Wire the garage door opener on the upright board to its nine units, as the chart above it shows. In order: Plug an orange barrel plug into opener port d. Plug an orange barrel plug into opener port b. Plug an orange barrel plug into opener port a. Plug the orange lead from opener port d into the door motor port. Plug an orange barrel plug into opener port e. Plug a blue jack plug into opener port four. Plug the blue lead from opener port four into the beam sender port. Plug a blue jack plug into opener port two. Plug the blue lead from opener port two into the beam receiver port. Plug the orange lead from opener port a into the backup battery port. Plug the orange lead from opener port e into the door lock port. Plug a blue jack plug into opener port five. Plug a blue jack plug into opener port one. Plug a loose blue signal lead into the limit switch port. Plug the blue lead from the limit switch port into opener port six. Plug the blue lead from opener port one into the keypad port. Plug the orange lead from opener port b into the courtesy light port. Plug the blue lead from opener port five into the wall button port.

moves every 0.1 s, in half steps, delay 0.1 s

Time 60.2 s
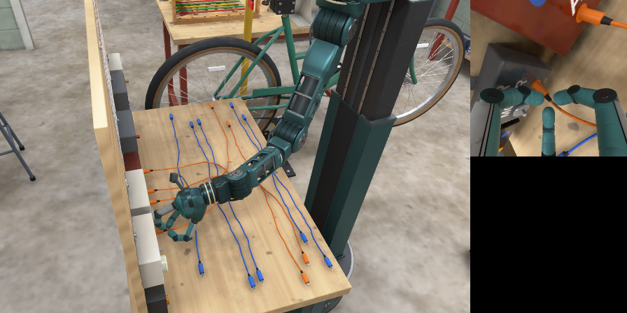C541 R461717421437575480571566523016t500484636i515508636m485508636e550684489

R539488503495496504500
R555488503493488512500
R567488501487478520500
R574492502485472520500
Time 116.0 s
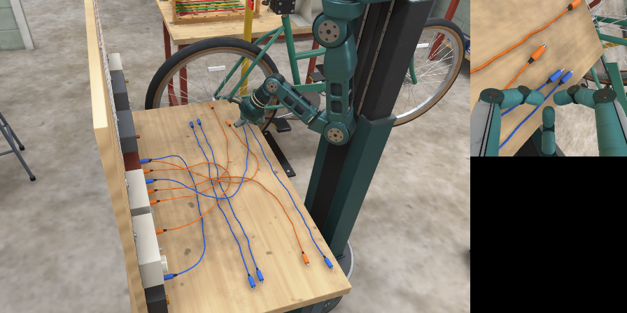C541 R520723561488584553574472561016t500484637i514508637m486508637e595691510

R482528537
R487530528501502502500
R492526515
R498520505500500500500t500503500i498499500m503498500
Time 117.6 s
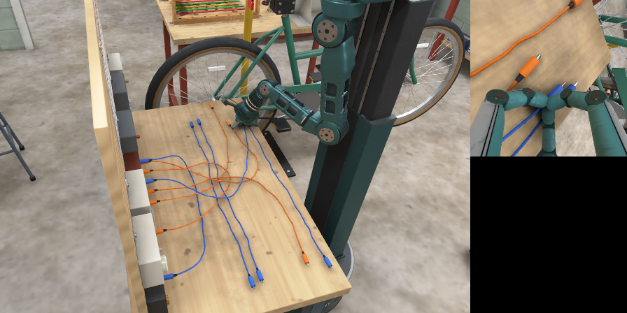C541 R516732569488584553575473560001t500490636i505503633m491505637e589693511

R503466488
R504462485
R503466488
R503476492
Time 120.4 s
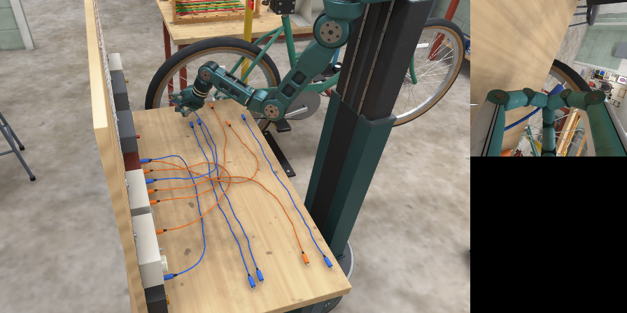C541 R451719581440559555485425565001t500490637i505503634m491505638e543687535

R434496487512466492500
R435494485512466492500t500510493i492495494m513492489
R435492480512466492500t500511492i491495493m514492488
R438494477512466492500i490494492m515491487
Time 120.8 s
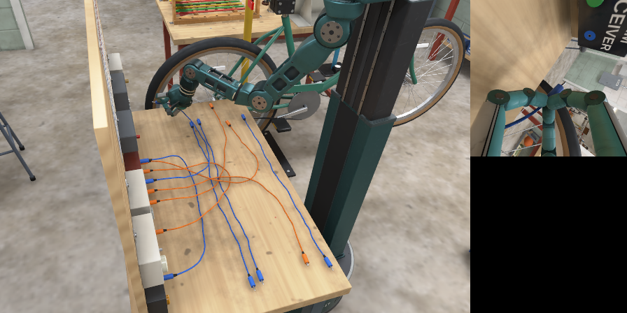C541 R435718577431558543465421551001t500490637i505503634m491505638e532681538

R440496476510468493500
R444496476508472494500
R457498481505480496500
R472500487504488498500
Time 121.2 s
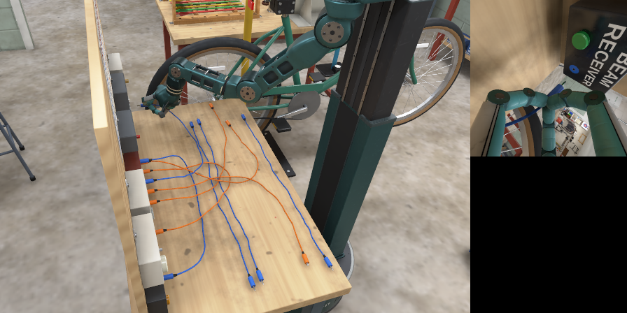C541 R422717572425559531452420535000t500490637i505503634m491505638e521673539

R485500492t500510493i492495494m513492489
R496500497t500509494i494496495m512493491
hold
hold
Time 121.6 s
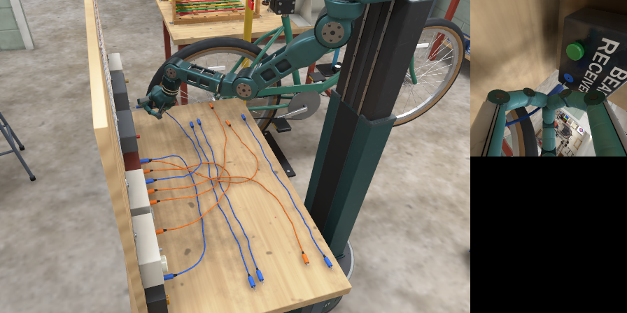C541 R420717570425559529450420533000t500490638i505503634m491505638e517670539

hold
R490502498
R482502495499500498500
R484502499
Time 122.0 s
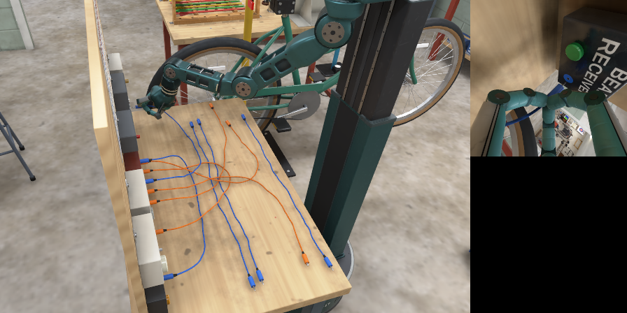C541 R418717570425559529450420533000t500490638i505503635m491505638e517669539

R488502503
R492502506
R492500506
R490502503
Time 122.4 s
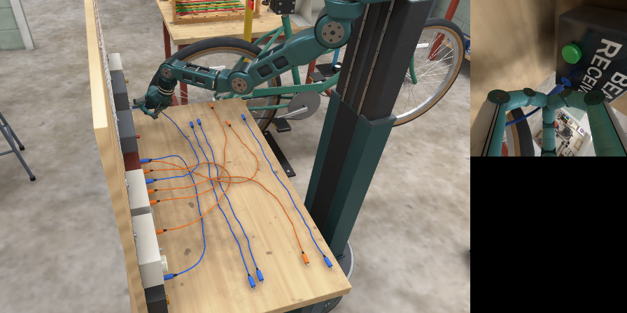C541 R416718571425560529449420533000t500490638i505503635m491505638e513665540

R488500499
R483498493
R479498488t500510493i492496494m513492489
R474498488t500511492i491495493m514492488
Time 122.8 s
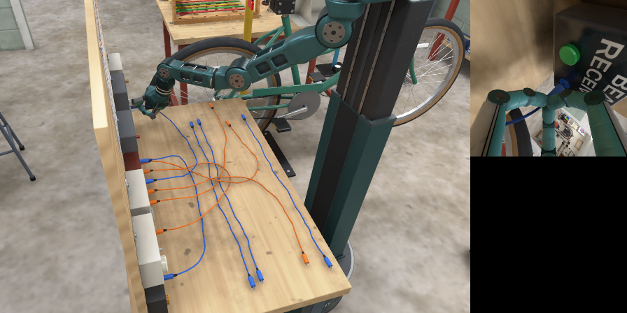C541 R414718570425560530449420533000t500490638i505503634m491505638e511662541

R471496490t500512491i490494492m515491487
R471496490
R472496489
R482498491
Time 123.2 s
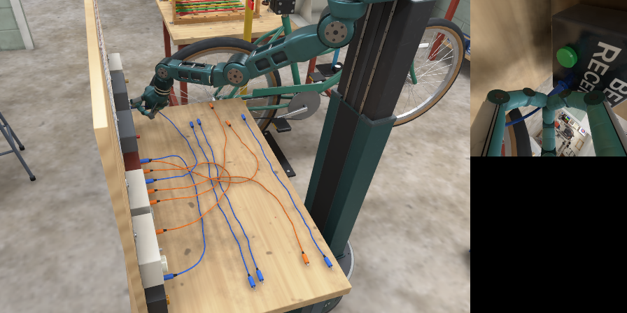C541 R413718570426560530449421534001t500490637i505503634m491505638e508658541

R490498494
R496498497
R503498501
hold
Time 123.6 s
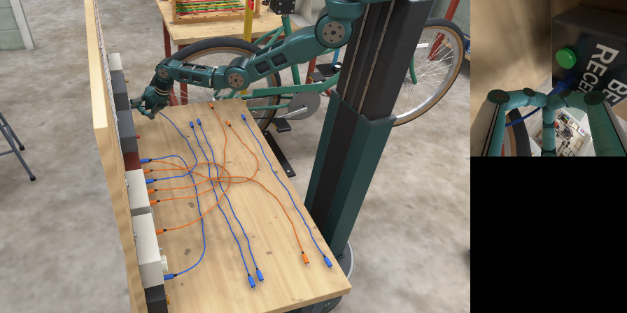C541 R413718570425560529449420533000t500490637i505503634m491505638e510661540

R502500499t500510493i492495494m514492489
Rt500509494i494496495m512493491
R503500501
hold
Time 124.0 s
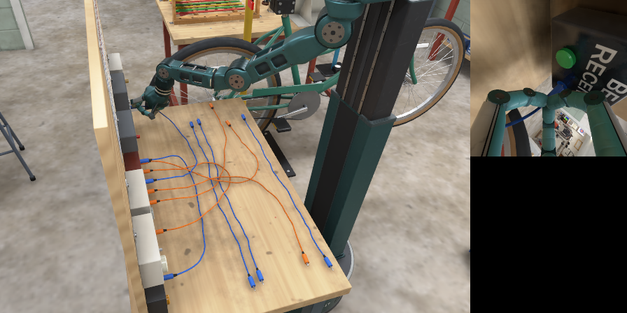C541 R413718570425559529450420533000t500490638i505503635m491505638e511662540

hold
R513500505
R525500506
R526500503t500510493i492495494m513492489
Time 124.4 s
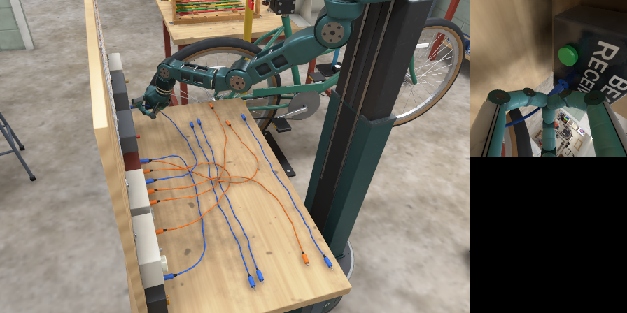C541 R415718570425560529449420533000t500490638i505503635m491505638e512663540

R519496498t500509494i493496495m512493491
R513496496
R512500497t500509493m512493490
R505500497
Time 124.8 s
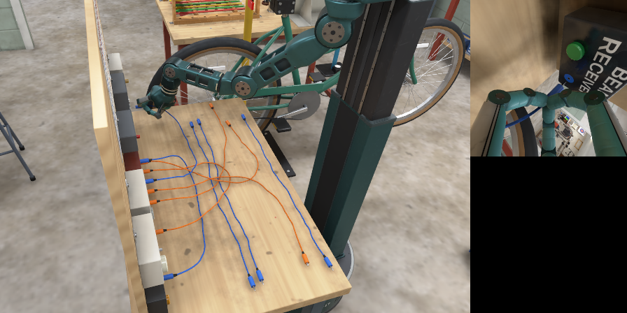C541 R419717570425560529449420533000t500490638i505503635m491505638e516668540

hold
hold
hold
R490498498
R483498497
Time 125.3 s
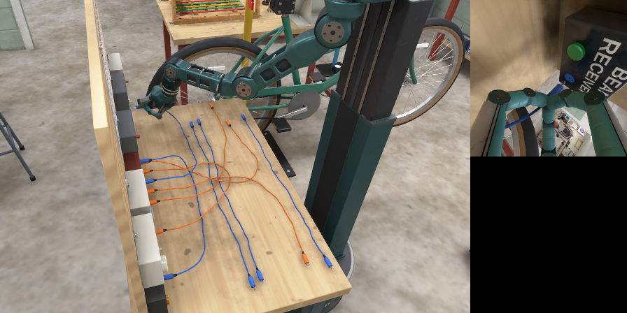C541 R420718570425560529449420533000t500490638i505503635m491505638e517669539

R484500499
R488502503
R490502507
R490500507
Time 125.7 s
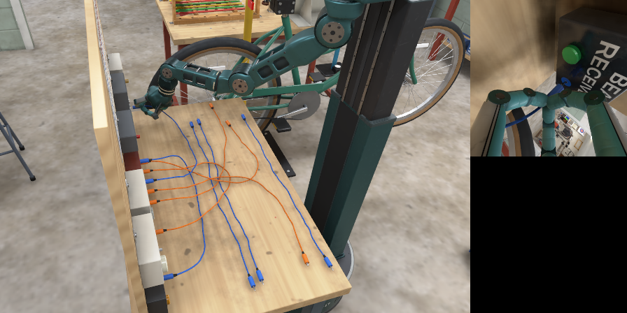C541 R416718570425560529449420533000t500490638i505503635m491505638e514666540

R490500503
R490500498
R483498493
R477498489t500510493i492495494m513492489
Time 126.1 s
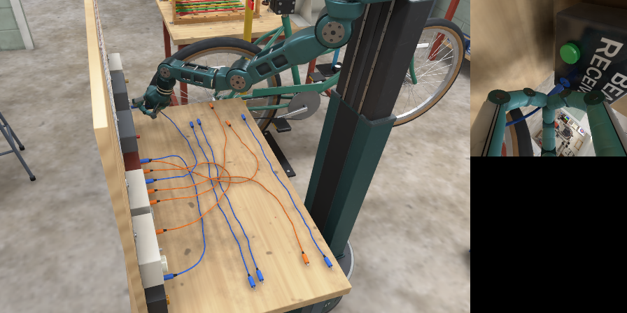C541 R414718571425560529449420533000t500490638i505503635m491505638e512663540

R474500488501500502500t500511492i491495493m515492488
R471498490t500512491i490494492m516491487
R471498490
R473496491
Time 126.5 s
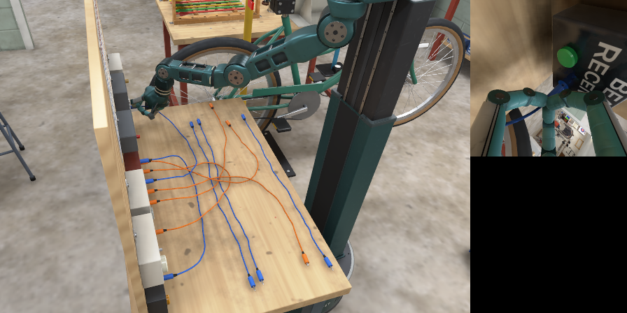C541 R413718570426560530449420533000t500490638i505503634m491505638e509659540

R480498492
R491498495
R504498500
R510500502
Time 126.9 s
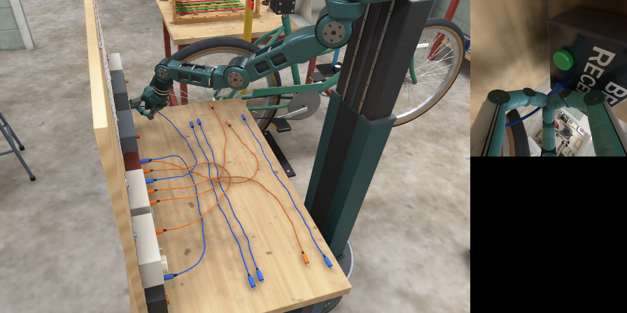C541 R412718569425559530450420533000t500490638i505503635m491505638e509660540

Rt500511492i492495493m514492488
R507500501t500510493i492496494m513493489
R508500503t500511492i491495493m514492488
Rt500512491i490494492m515491487
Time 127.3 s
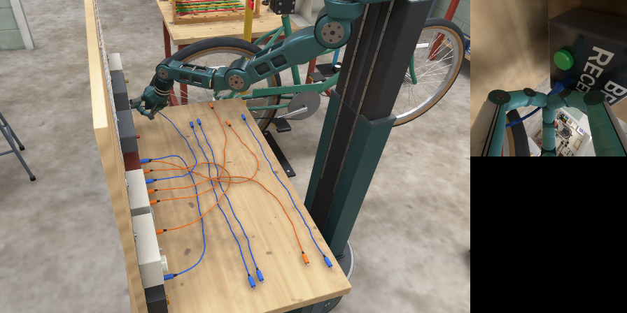C541 R413718569425559529450420533000t500490638i505503635m491505639e511662540

Ri490494491m516491486
Rt500508493i494497494m511494490
Rt500500496i502501498m502499495
R507502501t500494499i508505501m495503498
Rt500493499i509505502m494503498
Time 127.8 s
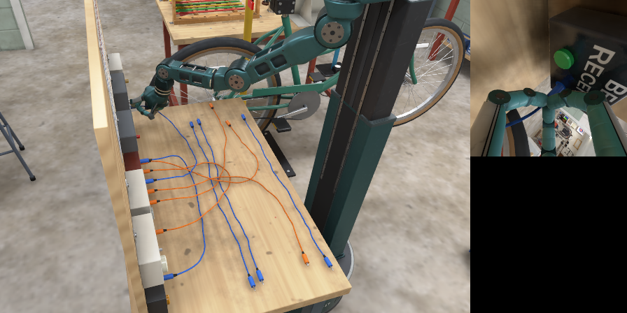C541 R413718570425559529450420533001t500490637i505503635m491505638e511662540

hold
Rt500498500
hold
Rm500500501
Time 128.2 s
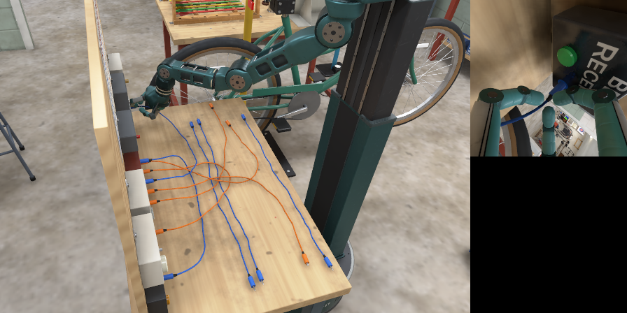C541 R414718570425559530450420533016t500483636i514508636m486508636e511663540

R500498500
hold
R505494502500502500500
R512490507498504501500
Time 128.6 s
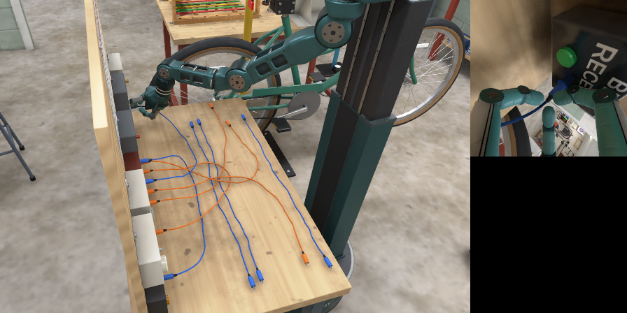C541 R414718570425559530450420533016t500484637i514508637m486508637e511663540

R522486514496510502500
R532482520493518503500
R543482526490526507500
R551482528488530508500
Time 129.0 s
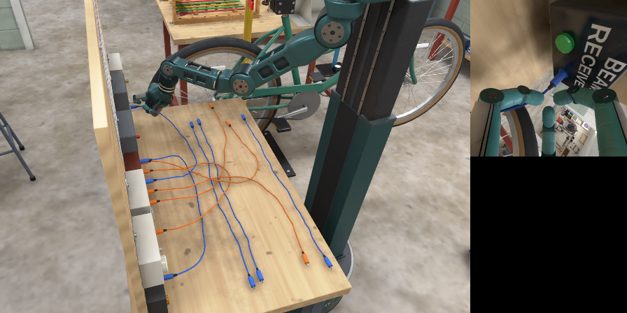C541 R418715573427559534454420539016t500484637i514508637m486508637e515667540

R555484527488532508500
R555486527488534508500
R556490524486534507500
R557492521486534507500
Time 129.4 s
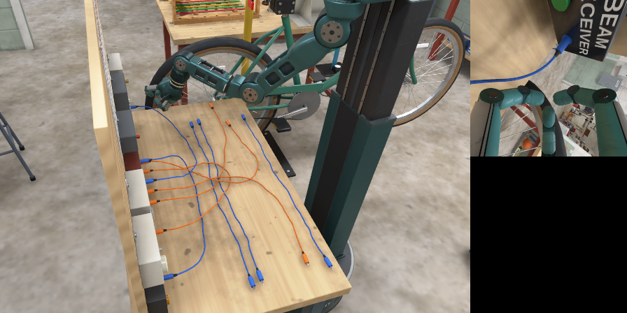C541 R430711579433559545470423556016t500484637i514508637m486508637e524675540

R560494518486534507500
R561496515486534507500
R562496512486534507500
R562498508486532507500
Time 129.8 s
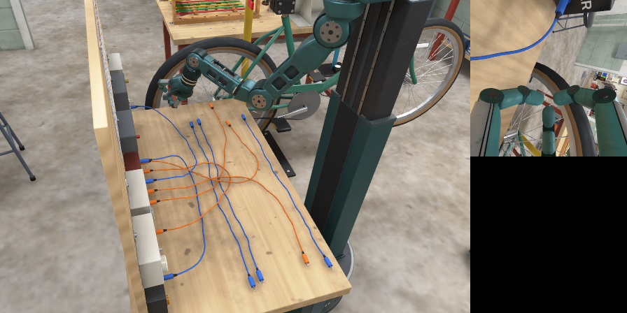C541 R444710584443561555490429570016t500484637i514508637m486508637e533681539

R563500505484532508500
R563500505483534506500
R563502503483532506500
R563502501484532508500
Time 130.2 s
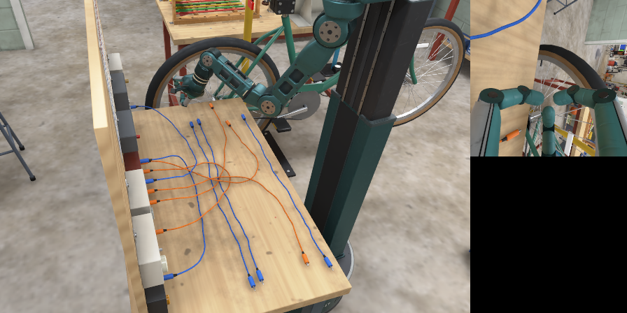C541 R458710585454566560513438578016t500484637i514508637m486508637e541686538

R563504496483532506500
R562506495483532506500
R561508493483532506500
R559510494481532507500
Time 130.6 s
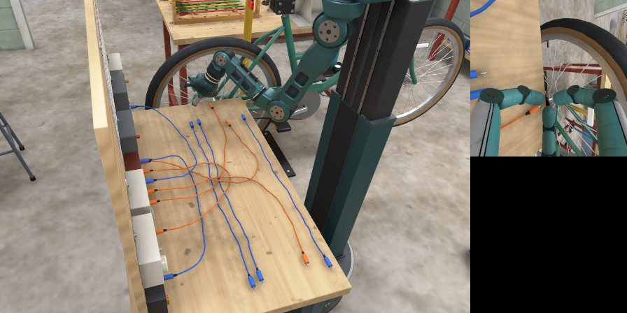C541 R472710585465572560535450579016t500484637i514508637m486508637e550689535

R556514493480532505500
R554520492480530505500
R548530494481528507500
R540540501483526506500
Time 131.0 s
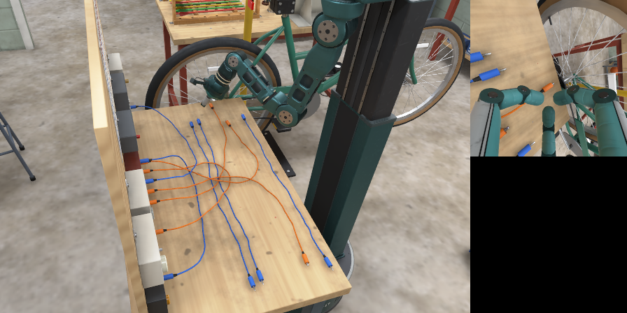C541 R485714584476579556555464575016t500484637i514508637m486508637e558692532

R524542508488518503500
R508536512494510501500
R500522509
hold
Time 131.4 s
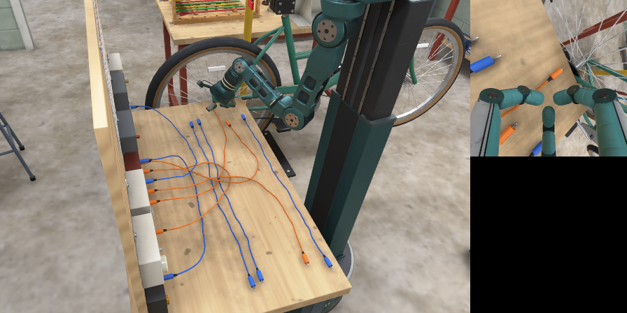C541 R491722585481584551567473569016t500484637i514508637m486508637e563693530

hold
hold
hold
R492506515
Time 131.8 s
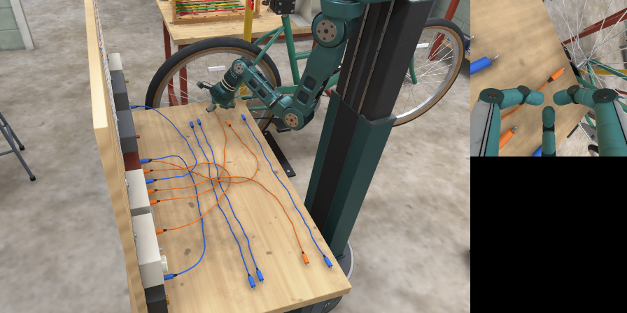C541 R491723585481584551567473569016t500484637i514508637m486508637e563693530

R482516531
R480520532
R483522528
R488522521
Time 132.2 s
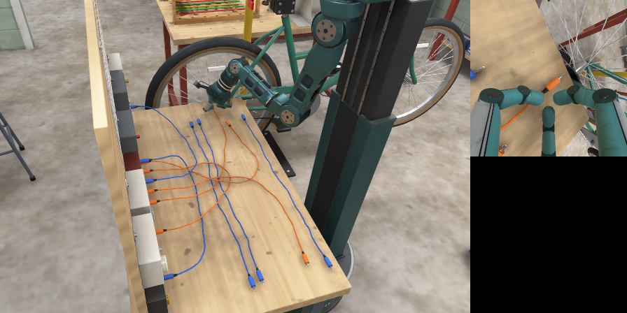C541 R487727591481584551567473569016t500484637i514508637m486508637e560692533

R493520512
R496518506
R497514504t500503500i497499500m503498500
R498510501t500505500i496497500m505497500
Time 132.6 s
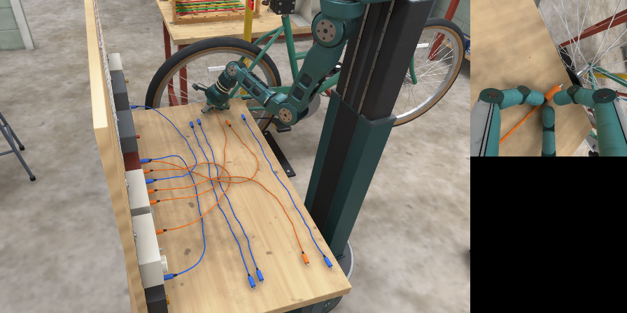C541 R486731594481584551567473569016t500484637i514508637m486508637e558691535

R500506500t500505500
R502504499t500505500i495497500m505497500
R502504499t500504500i499500500m501500499
Rt500502498i497498498m504498497
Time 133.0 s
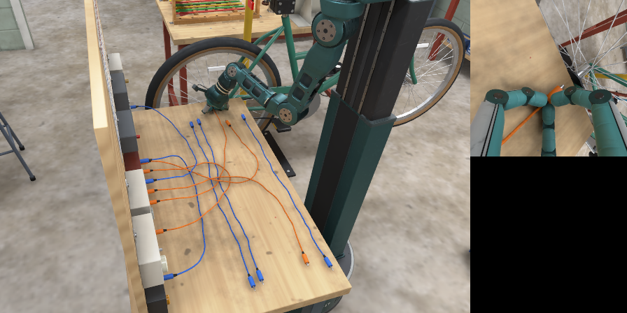C541 R486732594481584551567473569007t500489637i511506637m490506638e558692535

R500506500t500503496i496498496m506497494
R500506500i496498497
hold
R501498497i497499500m506496496
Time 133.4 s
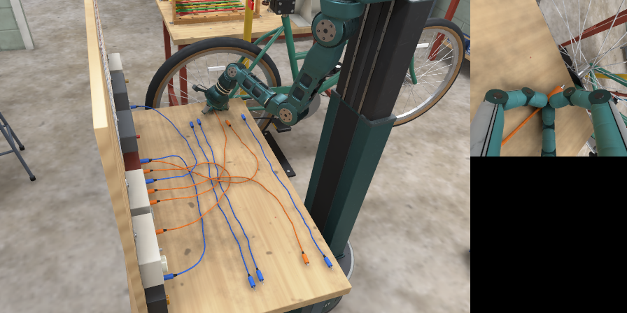C541 R486732594481584551567473569005t500489636i509505634m490506637e558692535

R501490497t500504497m507496495
R502482495
R503474492t500505496i497498499m508495494
R504466489t500506496i494496496m509495494
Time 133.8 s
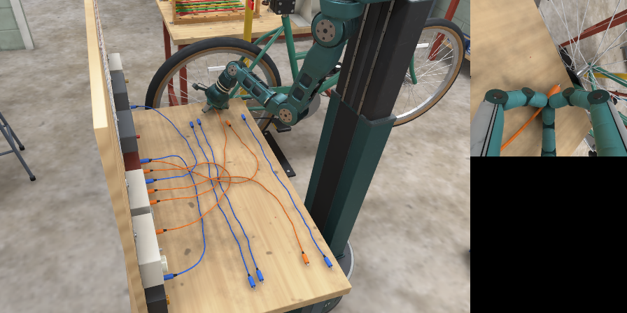C541 R486730593481584551567473569004t500489636i508505635m490505637e558692535

R505462487t500507496i493496495m510495493
R503466488t500507496
R502476490i495497497m510494493
R502486495
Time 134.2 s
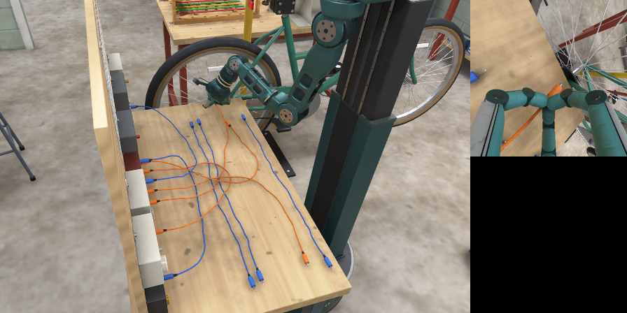C541 R487722590481584551567473569001t500490636i506503633m491505637e558692534

R502496499
hold
hold
R487492495502492499500
R471484490504480498500
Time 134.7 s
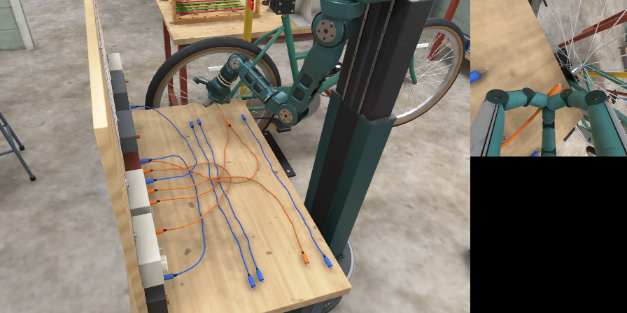C541 R487721590481584551567473569001t500490636i506503634m491505637e558692534

R459486484504472498500
R453492481503466496500
R450496475503462496500
R448498474504462498500t500508495i494497496m511494492
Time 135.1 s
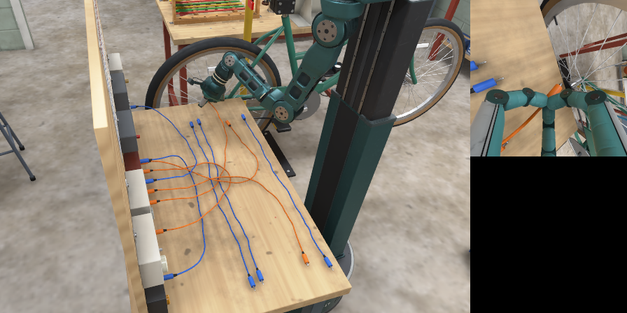C541 R479719586473583549551469580001t500490636i506503634m491505637e553690537

R449500472503464501500
R449498467503462501500
R450498466503462501500
R451500464501462502500i494496495
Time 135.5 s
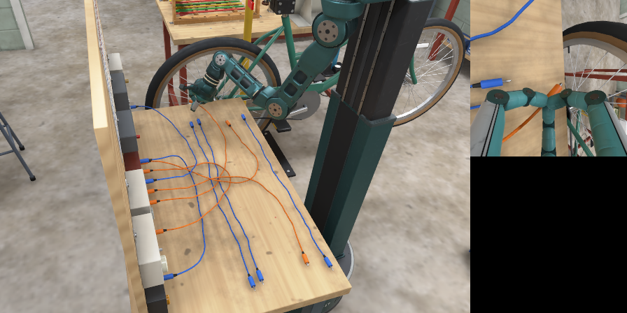C541 R467718580460582541526467591001t500490637i505503634m491505637e547688539

R450500462502462504500i494497496
R451498459502462504500
R452498456500464504500
R453498454500464504500
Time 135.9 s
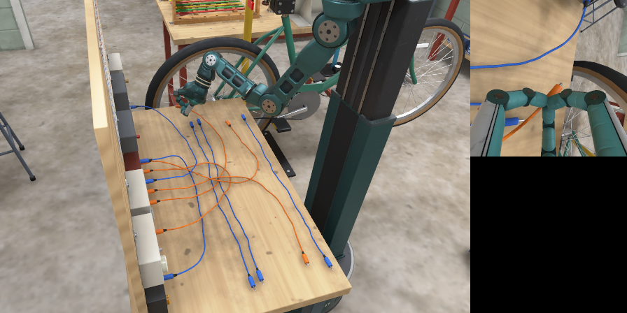C541 R456718571448580529500466594001t500490637i505503634m491505637e541685540

R456498450500462504500
R457496448498462505500
R456496446496464506500
R458496445497464508500
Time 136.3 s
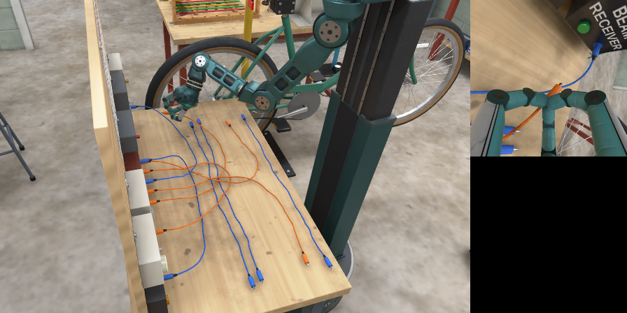C541 R446718559439578513475465590001t500490637i505503634m491505637e534682540

R458494440497462508500
R459494438495464509500
R461496441495468509500
R464498449496472506500
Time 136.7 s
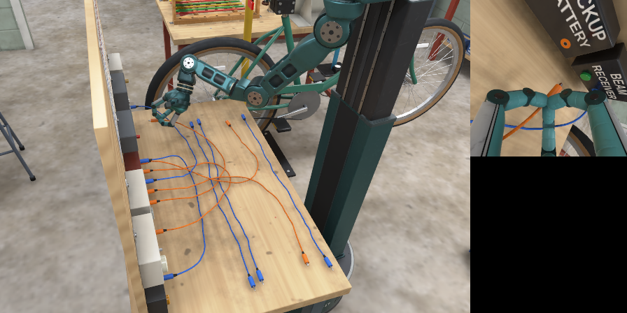C541 R436716545434574493453465581001t500490637i505503634m491505637e527677540

R468498462497480504500
R475500476497490504500
R489500490
R498500496
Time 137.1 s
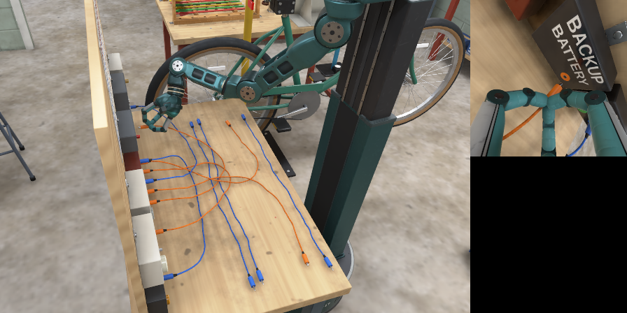C541 R429716536433572481442465574001t500490637i505503634m491505637e520672539

R500500500
hold
hold
R492500497502498499500
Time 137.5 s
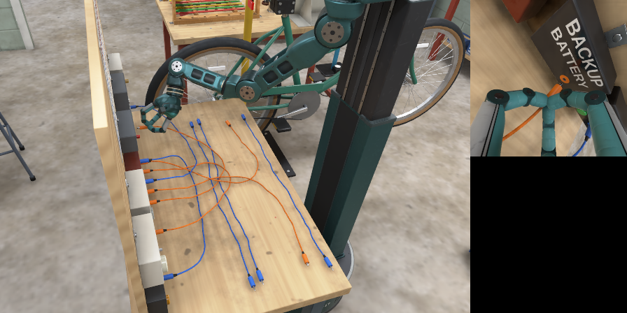C541 R429716536433571481442465574001t500490637i505503634m491505637e520672539

R486498494501498497500
R484500494
R488506499
R493508503
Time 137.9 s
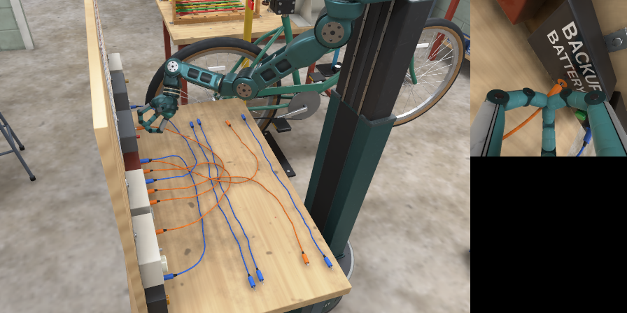C541 R426717535434572481441466573001t500490637i505503634m491505637e517670539

R493506503
R492504502
R490500498
R487498495t500509494i494496495m512493491
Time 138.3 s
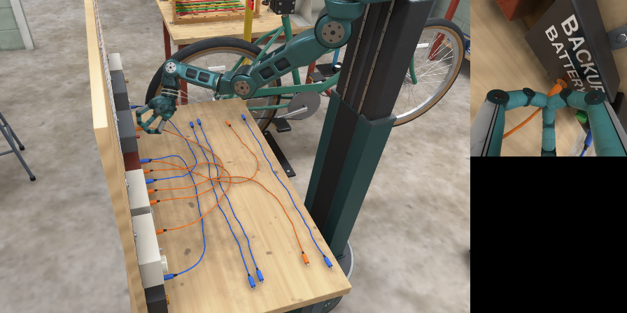C541 R425718535434572481441466573001t500490637i505503634m491505637e516668540

R481498493i492496494m513493490
R477500493t500510493i491495493m514492489
R472498493t500511492m515492488
R474498492i491495493
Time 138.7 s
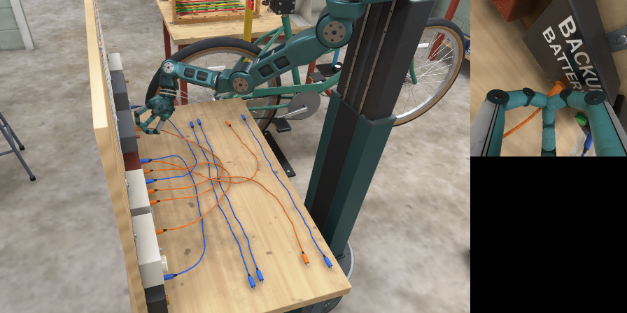C541 R423718535434573481441466573001t500490637i505503634m491505637e513665540

hold
R490498498
R497498499
R504500503
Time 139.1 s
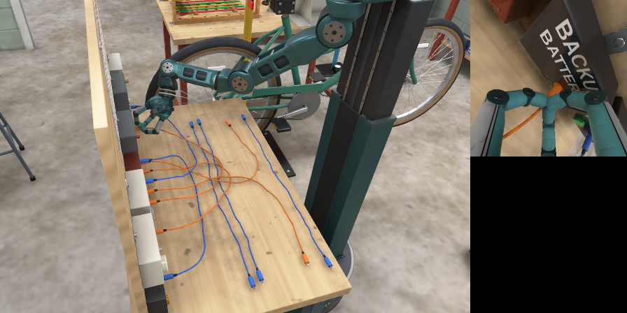C541 R423718535434573481441466573001t500490637i505503634m491505637e513665540

R508500503
R510500502t500509493i493496494m513493489
Rt500509494i493496495m512493491
Rt500510493i492495494m513492489
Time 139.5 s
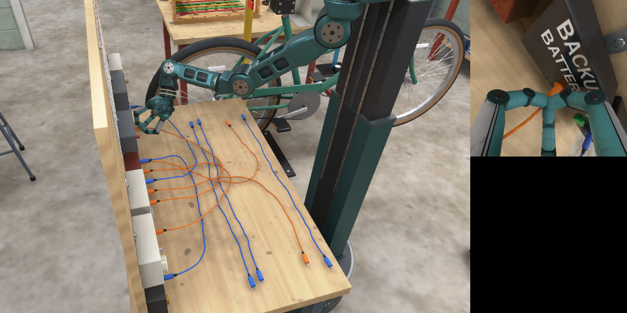C541 R423718535433572481441465573001t500490637i505503634m491505638e514667540

Ri491495492m514492488
Rt500511492i490494492m515492487
Rt500507494i495497495m510494491
Rt500499497i503501499m501499496
Rt500494499i508505502m495503498
Rt500494500i508505502m494503499
Rt500495501
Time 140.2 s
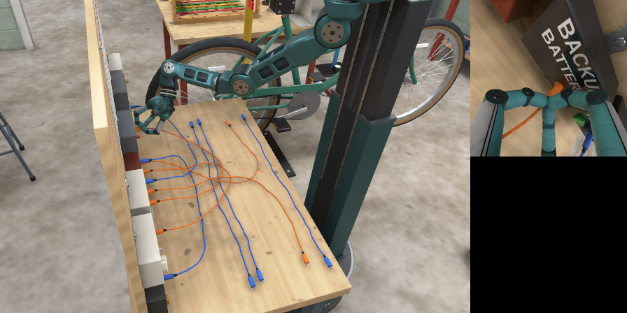C541 R424718535434572481441466573004t500488636i508505634m491505636e515667540

hold
hold
hold
hold
